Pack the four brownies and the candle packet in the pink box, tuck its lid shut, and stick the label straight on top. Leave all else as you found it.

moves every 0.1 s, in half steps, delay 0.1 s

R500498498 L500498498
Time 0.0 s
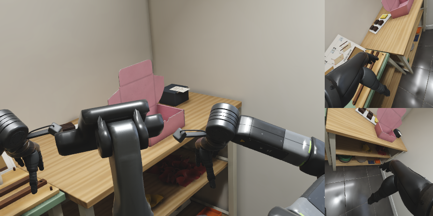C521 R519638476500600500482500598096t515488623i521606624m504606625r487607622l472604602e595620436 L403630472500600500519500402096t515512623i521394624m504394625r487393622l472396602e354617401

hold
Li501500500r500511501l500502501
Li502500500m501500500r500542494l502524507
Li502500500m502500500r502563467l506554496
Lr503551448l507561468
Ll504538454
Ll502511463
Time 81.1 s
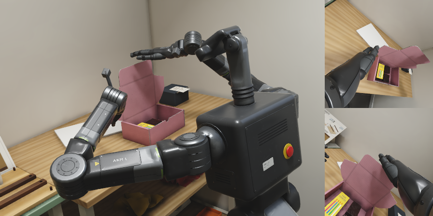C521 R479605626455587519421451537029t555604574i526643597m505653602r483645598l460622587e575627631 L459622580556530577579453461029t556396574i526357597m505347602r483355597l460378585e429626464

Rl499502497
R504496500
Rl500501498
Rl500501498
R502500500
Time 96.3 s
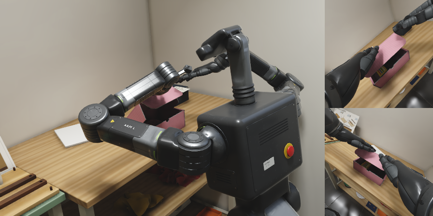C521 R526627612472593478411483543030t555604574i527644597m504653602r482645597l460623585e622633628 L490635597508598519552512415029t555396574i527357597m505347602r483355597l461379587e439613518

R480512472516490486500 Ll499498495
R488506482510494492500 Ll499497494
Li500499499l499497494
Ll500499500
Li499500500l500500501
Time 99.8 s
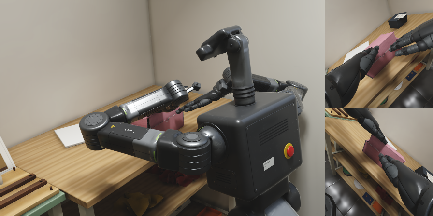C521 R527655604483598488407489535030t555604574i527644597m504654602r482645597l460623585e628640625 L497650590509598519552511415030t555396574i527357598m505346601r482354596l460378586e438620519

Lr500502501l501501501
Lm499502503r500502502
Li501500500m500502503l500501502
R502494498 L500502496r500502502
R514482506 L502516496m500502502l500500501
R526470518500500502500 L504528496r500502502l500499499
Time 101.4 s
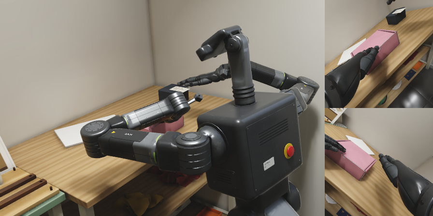C521 R528642641464593505416466542030t555604574i527644597m504653602r482645597l460623585e637636621 L498660589509598519551512415030t555396574i527356597m504346602r482355597l460377585e438626518

R500496498502500500500 Lr501502502
hold
hold
Lm501502502
Rt511492505i499495506m501498502r500499502
Rt523467521i498484516m501487511r501479516l501493507
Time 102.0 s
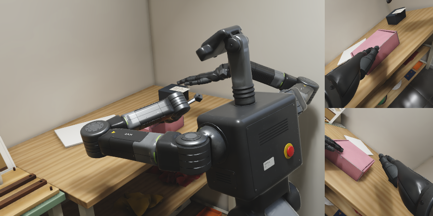C521 R528641642464593506416465541030t556604574i527644597m504653602r482645597l460623585e637636621 L498660589509598519551512415030t555396574i527356597m504347602r482355597l460377585e438626518

Rt514438538i498474521m502470519r504426519l506459519 Lm500502503
Rt480415545i498473519m502464519r507401484l515425502
Rt442414530i499481511m501468511r506423455l516429472
Rt446443513i499486507m500481505r504468454l506458461 Lm500502502
R498498498t466470499i500492503m500491501l505489471 Lm500501501
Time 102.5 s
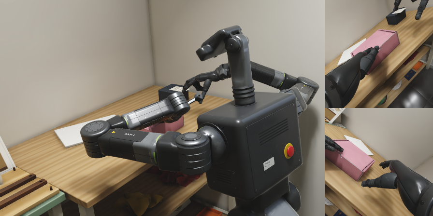C521 R528641642464593506416465541091t538506626i524612622m506611625r489541581l473542580e637636621 L498660589509598519551512415030t555396574i527356597m504346602r482355597l460377585e438626518

Rt487489497r501499493l504499491
Rr500500495l502500495 Lm500502502
Rt497500500i500497501m500499500 Lr500502503
R500496510502502502500t499507501i500489501m500493500 L500488498
R500494530506506504500t500511501i500484501m500488500 L500470498498500500500
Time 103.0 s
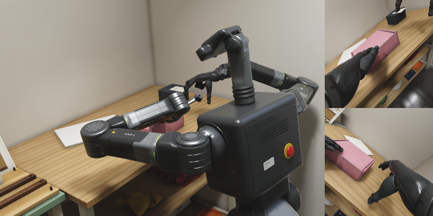C521 R528642642464593507416465541096t515488623i524604625m506606625r490540566l479539560e637636621 L498660589509598519551512415030t555396574i527356597m504347602r482355597l460377585e438626519

R500492558510510508500t500511501i500487500m500488500 L482454498498506504500m500501501r500501501
R500490580512514512500t500512500i500489500m500488500 L460448500496516508500m500499499r500499498e482462464
R500488594514516514500t500512500i500488500m500488500 L438452500492524510500
R500488598516516514500t500512500i500487500m500488500e492506504 L426462500490528512500r500498498
R500488600516516514500t500512500i500488500m500488500 L420466502490530514500m500499499r500499499
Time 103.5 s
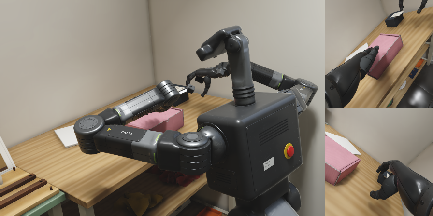C521 R527639665456587521426451547057t515509624i524579625m506584625r490540566l479539560e636638621 L486648589504599512537510408029t555396574i527356597m504347603r482355598l460377585e434619509

R500488600516516514500t500511500i500488500m500488500 L420468502492530516500
R500488598516516514500t500510500i500495500m500488500 L422468500492530516500
R500490596516516514500t500510500i500495500m500490500 L422468500490530516500
R500490580514514512500t500508500i500497500m500495500 L434474500492526512500
R500492558510510510500t500504500m500497500 L450482500494518510500
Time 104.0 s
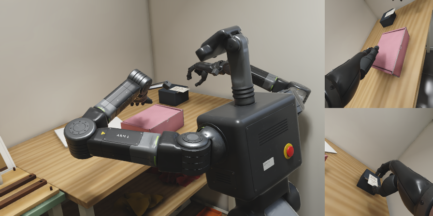C521 R527637691450578538439437549028t515525625i524568625m506568625r490540566l479539560e629642624 L466641590493600504510505401030t555396574i527356597m504346602r482355598l460377585e431616499

R500492530508506506500l500500499 L472488498498510506500
R500494508t500506498i499496499m500495499r500500499l500500498
Rt500501500i499500500m500499500r500500501l500500499 L498496496
Ri500501500r500500501 L500498496500500500500
Rl500500501
Rm500501500
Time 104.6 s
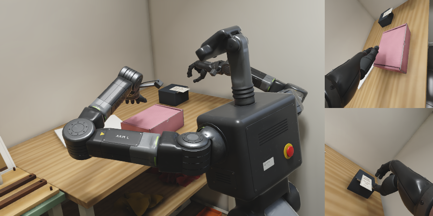C521 R527636696449575542442434548023t515527624i523566625m506566625r490540566l479539559e628643624 L462639590491599503505504400030t555396574i527356597m504346602r482355598l460377585e431616498

R500496498
hold
L500498498
R496510500504500504500
R492528504508500510500
R486550510512500516500
R482566514518500522500
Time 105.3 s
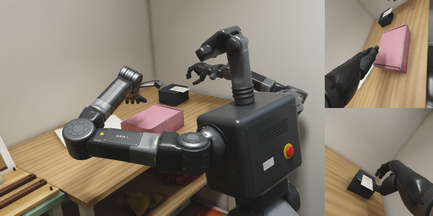C521 R526640697446571545445430545024t515527625i524567625m506566625r490540566l478539560e628645624 L462640590491600503505504400030t555396574i527356597m504346602r482355598l460377585e431616498

R476568516516500520500
R472554520512500516500t500502500i500499500m500499500
R470532522510500510500t500505500i500495500m500496500
R472516518
R482502512t500504499i500499500m500499500r500500499
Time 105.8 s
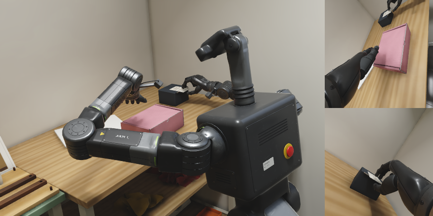C521 R519654703437557552456418536019t515530625i524564625m506564625r490540566l478539560e622658621 L462640590491600503505504400030t555396574i527356597m504346602r482355598l460377585e431616498

Rt500501500i500499500m500499500
hold
Ri500499500
Rt500505500i500495500m500495500
hold
Rt500505500i500495500m500495500
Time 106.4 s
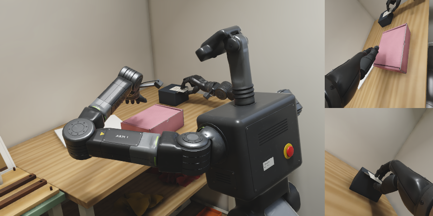C521 R517654704437557552456418536014t515532625i524561625m506561625r490540566l478539560e619657622 L462639590491599503505504400030t555396574i527356597m504346602r482355598l460377585e431616498

Rt500505500i500495500m500495500
Rt500505500i500495500m500495500
Rt500505500i500499500m500500499
Rt500503499i499497499m500498499
Rt500506497i499495498m500496498l501500499
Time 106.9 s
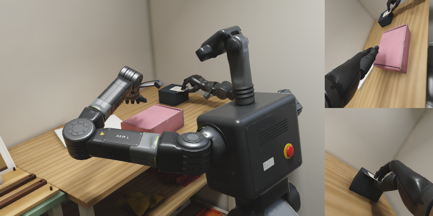C521 R518654704437557552456418536003t515539625i524556626m506556626r490540566l478539560e619657622 L462639590491599503505504400030t555396574i527356597m504346602r482355598l460377585e431616498

Rt501510496i498492497m500493497r500500497l501500497
Rt501511496i498491497m499492497
Rr500500497l501500497
Rr500500497l501501497
hold
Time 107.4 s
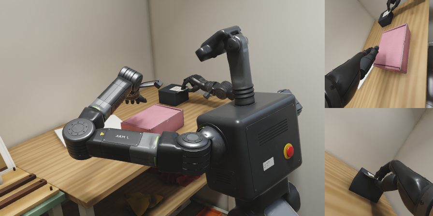C521 R517654704437557552456418536000t515542623i524555626m506555625r490540563l479539557e619657622 L462640590491600503505504400030t555396574i527356597m504346602r482355598l460377585e431616498

Rr500500497l500500498
Rr500500497l500500498
R504496496l500500498 L496496498498504504500
R508484492 L490494500496512506500
R514468486t501508497r500501498l500501499 L484490500494520510500
